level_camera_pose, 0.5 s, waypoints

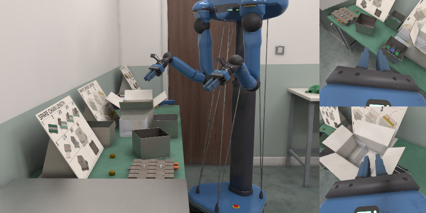R -84 244 2173, -63 57 -53, -65 -1 76, 19. L 242 246 1702, -72 57 -40, -48 0 88, 25. Base. Camera 512, 0 19 98, 100 1 0
R479561793437557447435499576019 L561561676428557460452500588025 B500500500

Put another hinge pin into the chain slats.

L560562675428557460452500588025 B442442519
